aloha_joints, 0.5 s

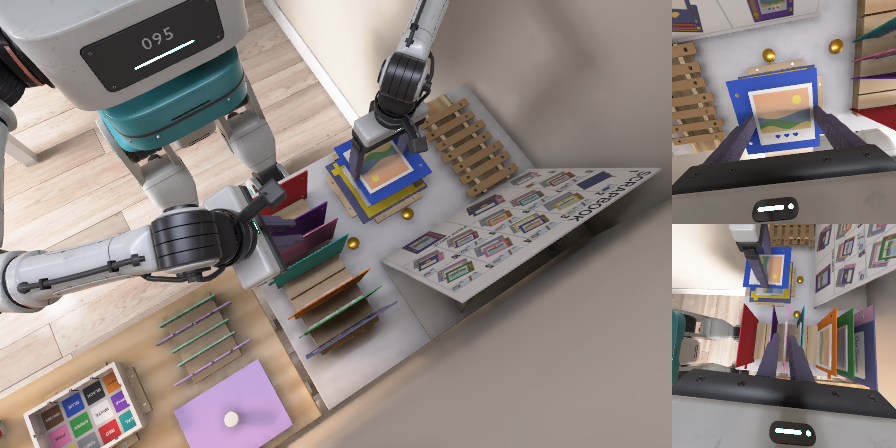R joints 89 24 -71 89 104 -85 -16, 464 18 212, -7 47 -88, 98 -11 -14, 17. L joints 95 63 -95 119 91 -88 52, 394 272 88, 0 0 -100, -6 -100 0, 107. Torso joints 281. Base. Camera 664 -62 859, -25 22 -94, 57 82 4
[1.652, 1.098, -1.661, 2.069, 1.596, -1.538, 0.908, 0.83, 1.552, 0.424, -1.243, 1.554, 1.815, -1.475, -0.271, 0.13, 0.281, 0.000, 0.000, 0.000]

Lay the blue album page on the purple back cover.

[1.634, 1.095, -1.671, 2.067, 1.577, -1.521, 0.914, 0.74, 1.543, 0.435, -1.291, 1.601, 1.758, -1.436, -0.328, 0.13, 0.282, 0.000, 0.000, 0.000]
